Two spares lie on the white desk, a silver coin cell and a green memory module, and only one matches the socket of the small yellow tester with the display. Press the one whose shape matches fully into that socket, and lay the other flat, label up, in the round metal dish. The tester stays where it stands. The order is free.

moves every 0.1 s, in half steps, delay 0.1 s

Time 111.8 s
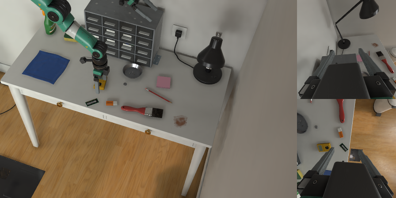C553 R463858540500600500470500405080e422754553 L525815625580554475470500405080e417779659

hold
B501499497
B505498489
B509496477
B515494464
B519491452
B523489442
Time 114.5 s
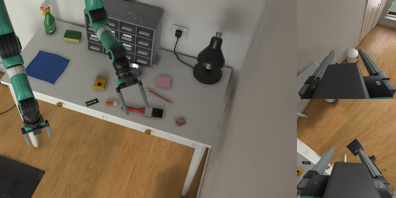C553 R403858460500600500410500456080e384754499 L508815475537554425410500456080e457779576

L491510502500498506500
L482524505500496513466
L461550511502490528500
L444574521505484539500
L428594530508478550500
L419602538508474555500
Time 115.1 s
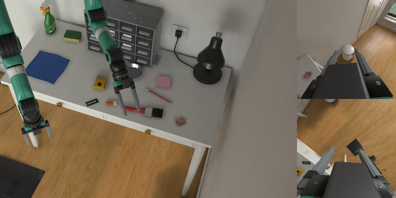C553 R403858460500600500410500456080e384754499 L499826477531563429416483448046e456779577

L417604546512470556500
L415604554515466555500
L417602561515464553500
L418598565516462551500
L420596572519462548500
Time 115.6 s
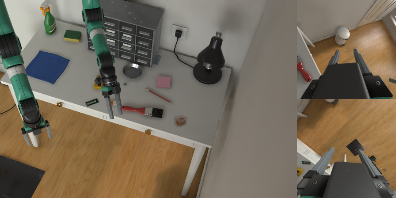C553 R403858460500600500410500456080e384754499 L481849489519579442444461427046e452780580

L422592579522460546500
L424588586525458543500
L427584591526454539500
L429580596527452535500
L434576601528450531500
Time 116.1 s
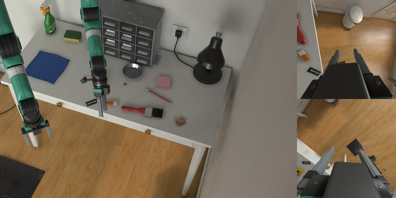C553 R403858460500600500410500456080e384754499 L465868507508592462483464408046e450781583

L440572609529450528500
L442566614530450524500
L448562618532448520500
L451556619533448516500
L460548611529450513500
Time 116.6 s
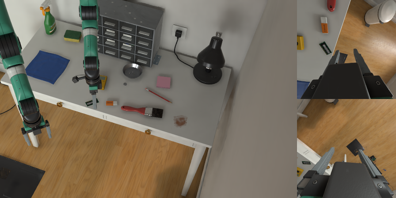C553 R403858460500600500410500456080e384754499 L453882532502599486525486404046e448782587

L469538597525458508500
L479526575520468504500
L487516548514480502500
L495508524
hold
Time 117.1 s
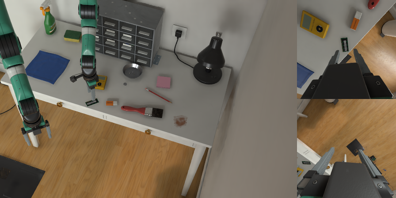C553 R403858460500600500410500456080e384754499 L448888547500600500546500411046e447782589

L499500502
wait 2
L500502500
R500510500e500510500 L500510500e500510500
R500526500e500526500 L500526500e500526500
R500546500e496554507 L500544500e501542498
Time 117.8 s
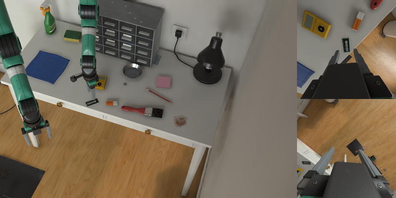C553 R403858460500600500410500456080e384755499 L448889548500600500546500411046e447783589

R500558500e495566511 L500556500e500552494
R500558500e496564505 L500556500e501556498
R501548498e504540493 L500546500e501552504
Re505520491 L500528500e500534506
Le499516504
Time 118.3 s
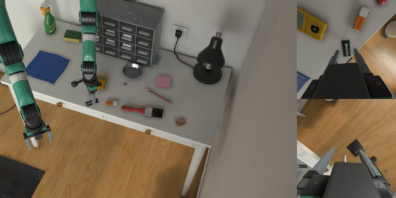C553 R403870460500600500410500456080e384766499 L448899548500600500546500411046e447794590

hold
hold
R500502500
hold
L500500500500498500491
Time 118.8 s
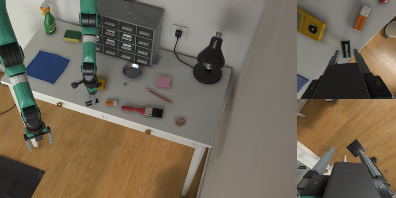C553 R403870460500600500410500456080e384766498 L448900548500600500546500411046e447794590

L500504500
L500508500
L499510502
L498510501
L499510502
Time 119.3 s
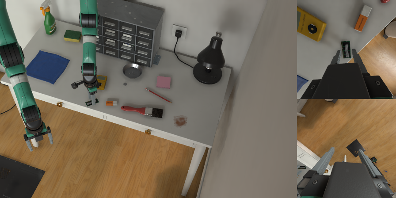C553 R403870460500600500410500456080e384766499 L448901548500600500547500412037e447794588

L500512500
L500510500
L500508500500498500500
L500506500
L500506500
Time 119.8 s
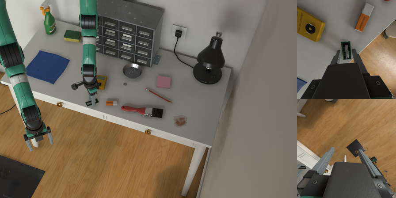C553 R403870460500600500410500456080e384766499 L448903548500600500548500412037e447794586

L500506500
L500506500
L500506500
L500500500
hold
